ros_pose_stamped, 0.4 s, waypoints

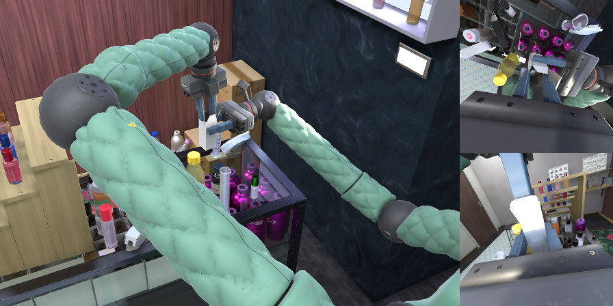R 886 91 218, -17 98 0, 98 17 0, 34. L 884 93 263, 1 -7 -100, 17 -98 7, 25. Base. Camera -106 534 916, 72 -37 -59, -45 -89 2
right_pose: {position: {x: 0.8864, y: 0.0912, z: 0.2184}, orientation: {x: -0.453, y: -0.541, z: -0.456, w: 0.543}}
right_gripper: {position: 0.0340}
left_pose: {position: {x: 0.8837, y: 0.0930, z: 0.2634}, orientation: {x: 0.996, y: 0.084, z: 0.001, w: 0.037}}
left_gripper: {position: 0.0250}
base: {forward: 0.0000, left: 0.0000, turn_left: 0.000}

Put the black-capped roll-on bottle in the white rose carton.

right_pose: {position: {x: 0.8862, y: 0.0905, z: 0.2188}, orientation: {x: -0.453, y: -0.541, z: -0.456, w: 0.543}}
right_gripper: {position: 0.0292}
left_pose: {position: {x: 0.8842, y: 0.0939, z: 0.2809}, orientation: {x: 1.000, y: -0.029, z: -0.004, w: -0.001}}
